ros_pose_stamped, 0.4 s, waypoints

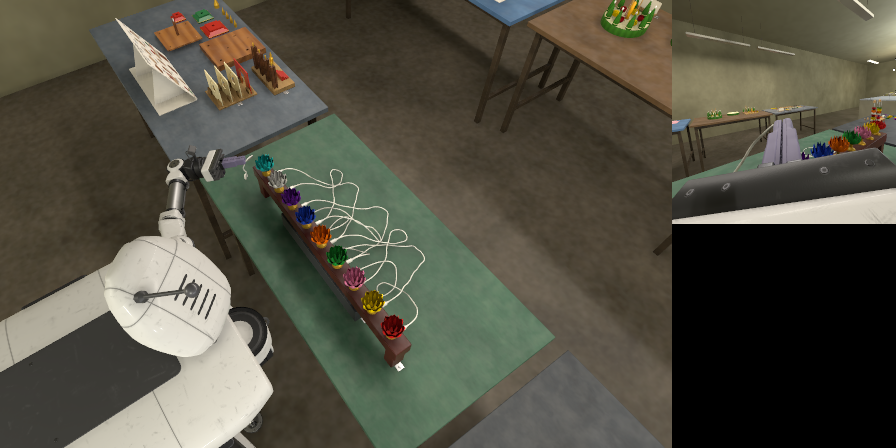R 536 566 1151, 79 -57 22, -61 -77 18, 0. Base. Camera 213 -451 2248, 32 47 -82, 81 -58 -2
pose: {position: {x: 0.5364, y: 0.5655, z: 1.1511}, orientation: {x: 0.610, y: -0.136, z: 0.717, w: 0.310}}
gripper: {position: 0.0005}
base: {forward: 0.0000, left: 0.0000, turn_left: 0.000}

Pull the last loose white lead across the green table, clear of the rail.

pose: {position: {x: 0.5398, y: 0.5609, z: 1.1973}, orientation: {x: 0.562, y: -0.147, z: 0.749, w: 0.317}}
gripper: {position: 0.0002}
base: {forward: 0.0001, left: 0.0002, turn_left: 0.000}
